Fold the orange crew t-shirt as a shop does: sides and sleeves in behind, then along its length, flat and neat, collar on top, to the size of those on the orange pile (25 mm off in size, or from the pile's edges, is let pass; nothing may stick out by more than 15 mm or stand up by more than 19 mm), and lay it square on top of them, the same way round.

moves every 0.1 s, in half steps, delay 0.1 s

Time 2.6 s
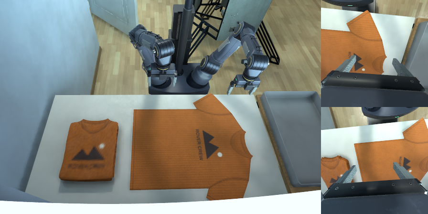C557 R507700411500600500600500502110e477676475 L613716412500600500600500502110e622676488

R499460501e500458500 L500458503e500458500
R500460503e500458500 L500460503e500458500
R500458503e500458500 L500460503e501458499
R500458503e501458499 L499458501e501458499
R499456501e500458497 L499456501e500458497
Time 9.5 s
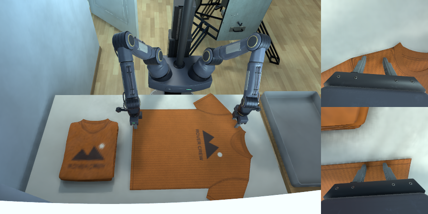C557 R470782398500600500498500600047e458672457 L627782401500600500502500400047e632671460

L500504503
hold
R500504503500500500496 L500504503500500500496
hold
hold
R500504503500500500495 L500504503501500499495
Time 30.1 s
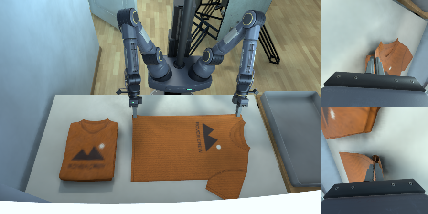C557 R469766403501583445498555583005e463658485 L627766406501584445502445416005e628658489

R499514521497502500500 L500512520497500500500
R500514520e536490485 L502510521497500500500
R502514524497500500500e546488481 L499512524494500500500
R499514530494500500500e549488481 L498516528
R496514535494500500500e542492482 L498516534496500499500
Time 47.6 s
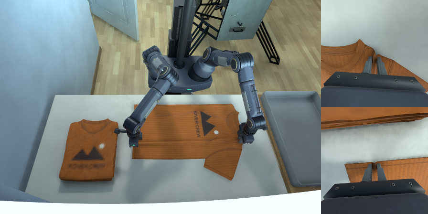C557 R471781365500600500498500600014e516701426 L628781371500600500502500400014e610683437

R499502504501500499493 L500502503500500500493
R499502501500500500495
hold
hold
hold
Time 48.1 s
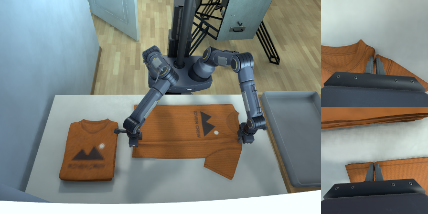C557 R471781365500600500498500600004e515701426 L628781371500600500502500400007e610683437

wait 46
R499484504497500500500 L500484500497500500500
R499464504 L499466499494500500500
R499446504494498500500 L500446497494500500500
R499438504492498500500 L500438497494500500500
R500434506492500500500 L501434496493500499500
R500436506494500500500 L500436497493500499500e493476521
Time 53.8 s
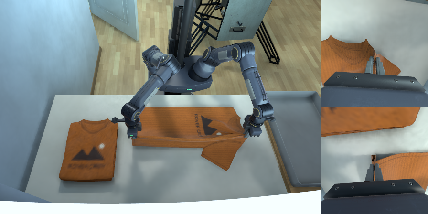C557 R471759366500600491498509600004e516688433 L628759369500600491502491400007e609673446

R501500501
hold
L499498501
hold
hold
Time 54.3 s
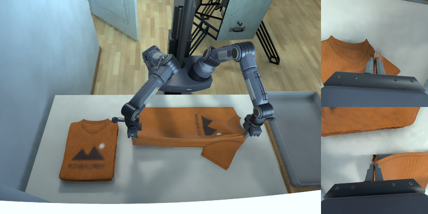C557 R471759366500600492498508600004e517688433 L628759369500600492502492400007e609673446

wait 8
R499484501497500500500 L501484501497500500500
R499470499492500500500 L500470500493500499500
R499458499490500499500 L500458500490500499500
R499456499489500500500 L499454499489500500500
R499452496489500500500 L501452496489500500500
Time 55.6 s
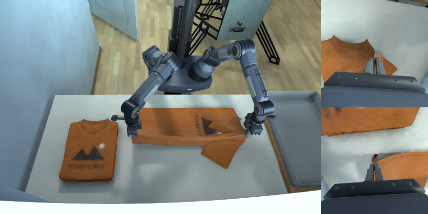C557 R471754365501599487498513599004e517685436 L628755369500599488502488401007e609671449

R501450496489500500500 L500450494487500499500
R500448494486500500500 L500446494487500499500
R498446493484500499500 L500444494486500500500
R498440493483500500500 L500440492483500500500
R498440493483500500500 L498440490483500500500
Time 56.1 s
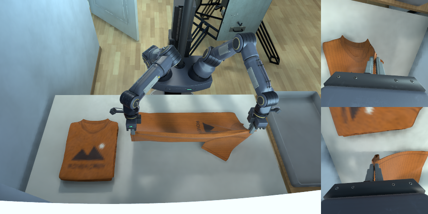C557 R471741364501597476498524597004e517678441 L628741367501597477502477403007e610666456

R500438492480500500500 L498438490482500499500
R498436487479500499500 L500434489479500499500
R500434486479500499500 L500434486479500499500
R500432483477500500500 L500432483477500500500
R501430479475500501500 L500432480476500499500
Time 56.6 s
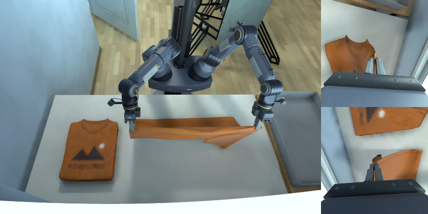C557 R471725361501592460498540592004e516672448 L628725364501592460502460408007e612661464

R500430480475500501500 L500430480475500501500e498492520
R498430479475500501500 L500430477475500501500
R499430475473500499500 L501428476473500499500
R501430473473500499500 L499430475473500499500
R499430472473500499500 L499430472473500499500
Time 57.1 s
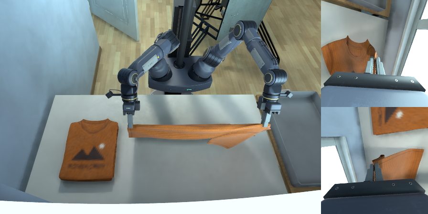C557 R471708354501581441498559581004e514667454 L628708358501581441502441419007e612659469

R498430470473500499500 L501430470473500499500
R498432468473500499500 L501430467473500499500
R499432463472500501500 L501430465473500499500
R499432463472500501500 L499432463473500499500
R499434463473500499500 L501436462473500499500
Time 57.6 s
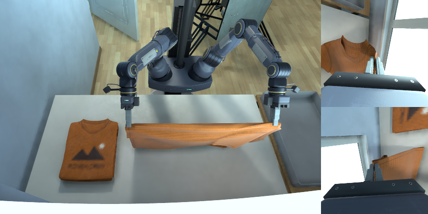C557 R471690346502565424498576565003e512665456 L628690349501565424501424435006e613659471

R501434462472500498500 L499434460472500501500
R499440460473500499500 L501440462475500501500
R499444460475500501500 L501444462475500501500
R499448460475500501500 L499446460473500499500
R499450460475500501500 L501448459476500499500
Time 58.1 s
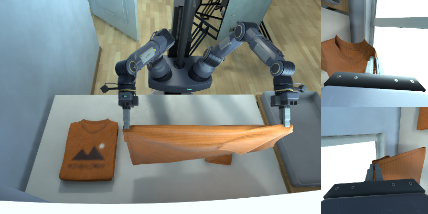C557 R472674335502546411499589546003e508666453 L628674338501546411501411454006e613660467

R499452460476500499500 L499452460477500500500
R501456459476500499500 L501456459477498500500
R501458459479500499500 L501458459479500499500
R499460460480500500500 L502462460479500499500
R501464462480500500500 L501464462480500500500
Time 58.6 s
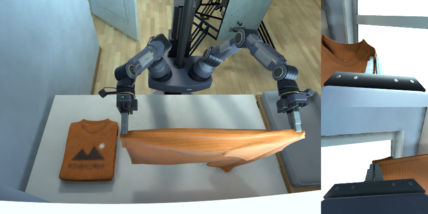C557 R472663324503527404499596527003e504670447 L629663327502528404501404472006e613665459

R501466462482500499500 L499468463482500499500
R501472465483500500500 L498470465484500499500
R499474466483500500500 L499472466484500499500
R499474469484500499500 L499474469486500500500
R498478473487500499500 L502480474486498500500
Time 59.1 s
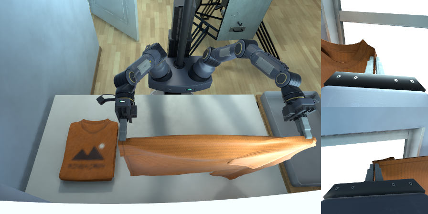C557 R472655313502513401499599513003e498677439 L629655317502513401500401487006e613673448

R500488486 L500488486
hold
hold
hold
R499498504
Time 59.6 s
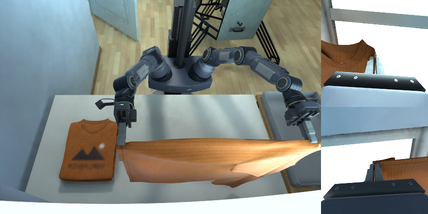C557 R472652309503507400500600507003e494681435 L629653313502507400500400493006e613677443

hold
hold
R497498506
hold
hold
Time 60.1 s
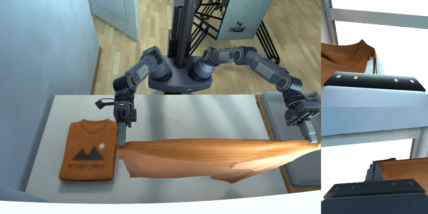C557 R472652309503508400500600508003e494681435 L629653312502507400500400493006e613677443

hold
hold
hold
hold
hold
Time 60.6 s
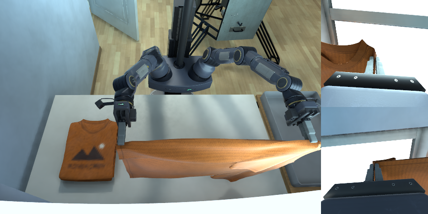C557 R472652309503508400500600508003e494681435 L629653313502507400500400493006e613677443

hold
hold
hold
hold
hold
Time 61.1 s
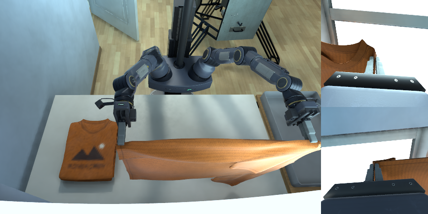C557 R472652309503508400500600508003e494681435 L629653313502507400500400493006e613677443

hold
hold
hold
hold
hold
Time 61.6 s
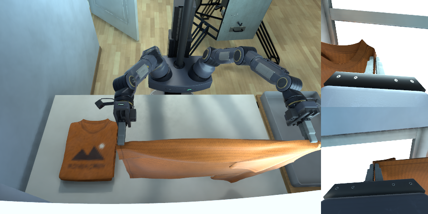C557 R472652309503508400500600508003e494681435 L629653313502507400500400493006e613677443

hold
hold
hold
hold
hold
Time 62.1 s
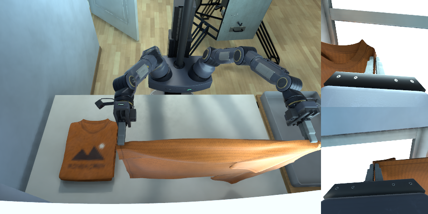C557 R472652309503508400500600508003e494681435 L629653313502507400500400493006e613677443

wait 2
R500506514503502500500 L500506514503500500500
R501514525506502500500 L499514524507500501500
R501516534508500500500 L499516533508500500500
R499520535511500500500 L498520534511500500500
R498522534511500500500 L498522537511500500500
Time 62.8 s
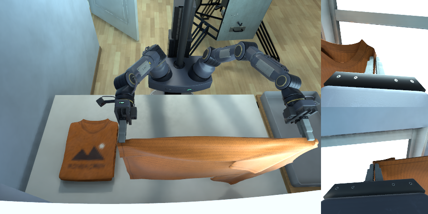C557 R472655313502511401500599511003e498676439 L629655316502511401501401489006e613673448

R499524538510500501500 L499522538511500500500
R498524542510500501500 L499522541511500500500
R499522544510500498500 L499524544511500500500e497474538
R498524545511500500500 L500526547510500501500e498472542
R498526548511500500500 L500524550508500500500
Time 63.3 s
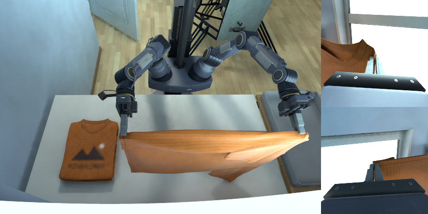C557 R472661322502520402500598520003e504669448 L629662326502521402501402479006e614665459

R498526554511502500500 L498526551511500500500
R498528554511502500500 L500526552511500500500
R500530552511500500500 L500530552511500500500
R498534551511500500500 L500532552511500500500
R498536554513500501500 L498536554513500501500
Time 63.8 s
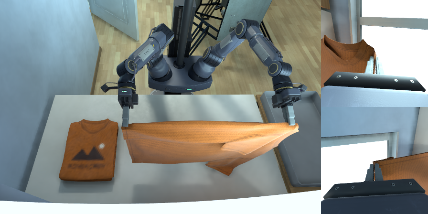C557 R471669335502530405500595530003e507662460 L629669338502530405501404470006e615658472

R498536554513500501500 L497536552513500501500
R498540554514500500500 L498540554514500500500
R498544554514500500500 L498542554514500500500
R498544554514500500500 L498544554514500500500
R498546554514500500500 L500544555514500500500
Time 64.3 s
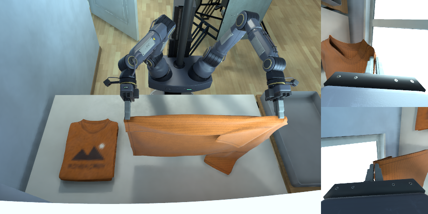C557 R471679349502540409499592540003e509657470 L628679352502541409501409459006e617655484

R498546557514500500500 L498546557514500500500
R498548557514500500500 L500548555514500500500
R498548557514500500500 L500550555514500500500
R498550554516500501500 L500548555513500501500
R500552555516500501500 L498550557513500501500
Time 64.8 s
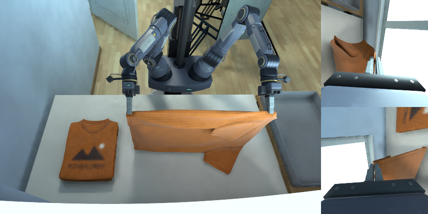C557 R471692363502551414499586551003e511655479 L628692366502551414501414449006e620655494

R500550555513500501500 L497550555514500500500
R498552557513500501500 L498552557514500500500
R497554555514500500500 L498552557514500500500
R497556555514500500500 L500554555514500500500
R498554554514500500500 L498554554514500500500
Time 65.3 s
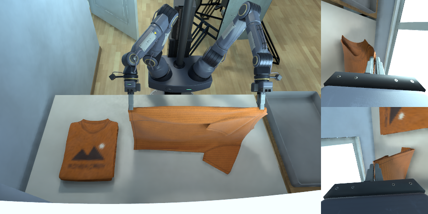C557 R471706377502561421499579561003e513654486 L628706380502561421501421439006e625656504

R500556555514500500500 L498556554513500501500
R498556554514500500500 L498554554513500501500
R497554552513500501500 L498554554511500500500
R497554552513500501500 L498554554513500498500
R498556554511500500500e499500513 L498554554514500500500
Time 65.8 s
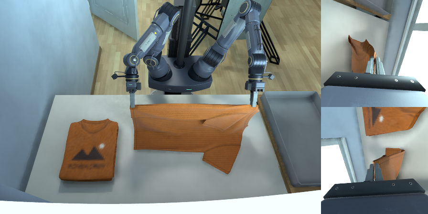C557 R470721390502570428498572570003e515653490 L628721393501570428502428430006e627657511

R498556554511500500500e496498510 L498554551513500501500
R498556551511500500500e496498507 L498556551511500500500
R498556548513500501500e496498504 L500556550511500500500
R498556548511500500500e493500504 L500554550511500500500
R498554548511500500500e492498503 L498554548510500501500
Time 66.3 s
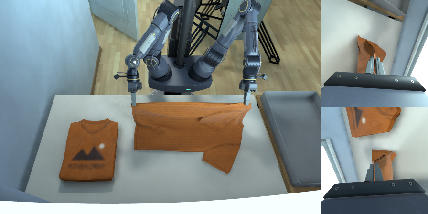C557 R470735403502577436498564577003e514653493 L627736406501577436502436423006e628658515

R498552548511502500500e489496500 L498552545510500501500
R500552547511500500500 L500552547510500498500e504502504
R498552545510500501500 L500550547510500498500
R498550545510500501500 L498548545508500500500
R499546544508500500500 L499546544508500500500
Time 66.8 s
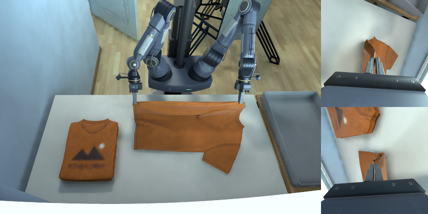C557 R470750415501582443498557582003e509652494 L627750418501582443501443418006e629659517

R498546542508500500500 L498546542508500500500
R498546542508500500500 L498546542508500500500
R498544542508500500500 L498544542508500500500
R499540541507500501500e460496504 L499540541508500500500
R498538540507500501500e453498505 L501538540507500501500
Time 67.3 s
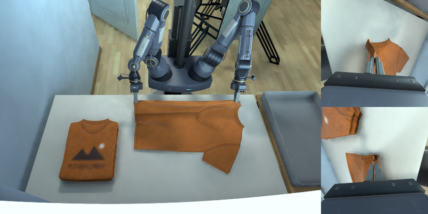C557 R470762426502586449498551586003e501651493 L627762429501586449502449414006e628658516

R499538538508500500500e452500504 L499536538507498501500
R498536537508500500500e451502502 L498534537507500498500
R499534535507502501500 L499532535507500498500
R499532535507502501500 L499532535508500500500
R499528533508500500500 L499530533508500500500
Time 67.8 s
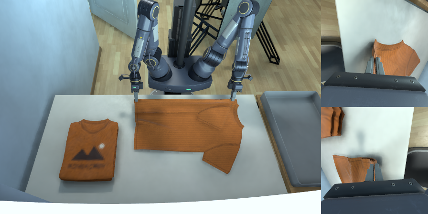C557 R469772435501589455498545589003e487651495 L626772439501589455502455411006e626657513

R499526533 L499528530507500501500
R499524530506500500500 L501524528506500500500
R499522527507500501500 L499520527506500500500
R499512516 L500512517
R500504508503500500500 L502504507503500500500
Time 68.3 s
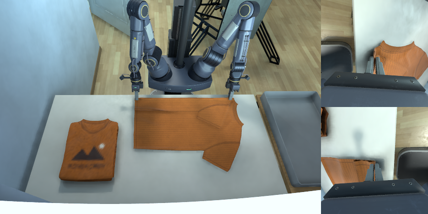C557 R469778443501592460498540592003e475653497 L626778446501592460502460408006e625656507

L501500501
hold
hold
hold
hold
R500500506503500500525 L500498506501500499522
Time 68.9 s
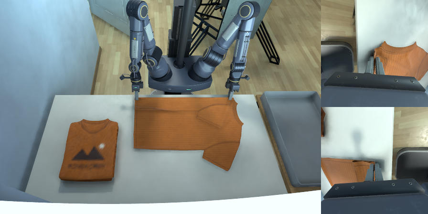C557 R469779444501592461498539592003e474653496 L626779447501592461502461408006e625656506

R500498508506500500531 L500498508503500500528
R500498511506500500500 L502498510507500501500
R500498511508500500500 L500498508510500501500
R500498514511500500500 L499496513511500500500
R499496516514500500500 L499496516513500498500
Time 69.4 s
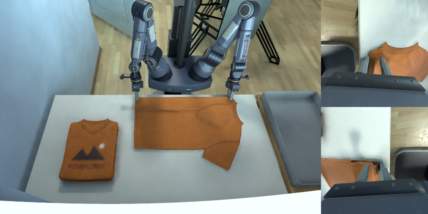C557 R469779446501594465498535594034e484652492 L626779449500594466502466406034e625656509

R500486517514500500500 L499486516514500500500
R499474513516500501504 L500474514516500501504
R500456503517500500500 L500456503516500501500
R500446494517500500500 L500446494517500500500
R500462494511500500500 L498462493511500500500
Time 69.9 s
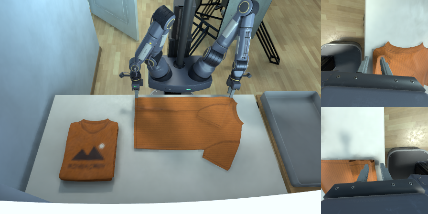C557 R469773448500598478498522598034e513655481 L626773452500597478502478403034e627658517

hold
hold
R499500501
hold
hold
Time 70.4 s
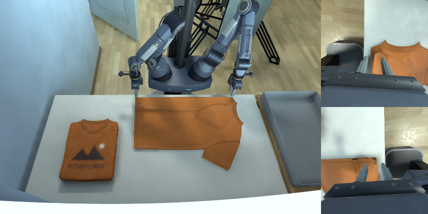C557 R469769448500599483498517599038e522658479 L626769450500598483502483402038e628659519

L499498501
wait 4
R500500500
R500500497
hold
hold
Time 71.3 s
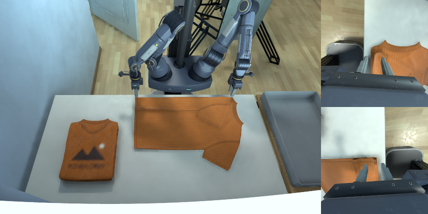C557 R469769447500599483498517598038e522658479 L626769451500598483502483402038e628659520

hold
B501496496
B504484485
B507468471
B510455460
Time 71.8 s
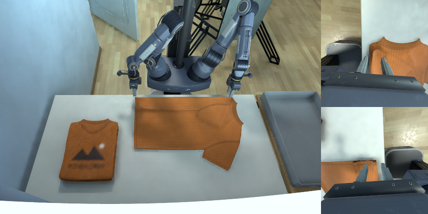C557 R464768448499598483501517598038e519658479 L621769447499598482499482402038e626659517

B511450455
B510452457
B508463466
R504498504 B505478480
hold
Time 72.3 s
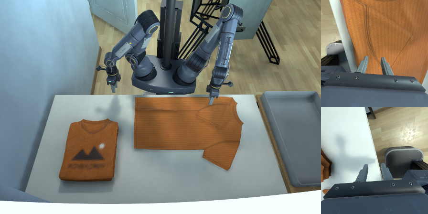C557 R431769456498599483515517597038e491658479 L587768433498598483485483403038e602659501

hold
B501499499
hold
hold
hold
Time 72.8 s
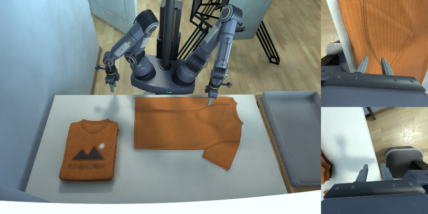C557 R431769456497598483515517597038e488658479 L586769432497598483485483403038e600659500

hold
hold
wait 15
B500502501
B498507506
R501498499 B500499499
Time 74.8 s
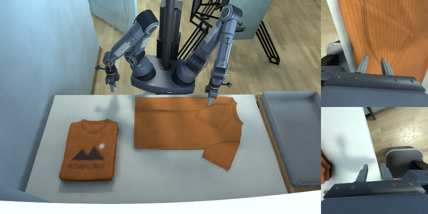C557 R431769456498599483515517597038e488658479 L587769433498598483485483403038e601659500

hold
hold
hold
hold
hold
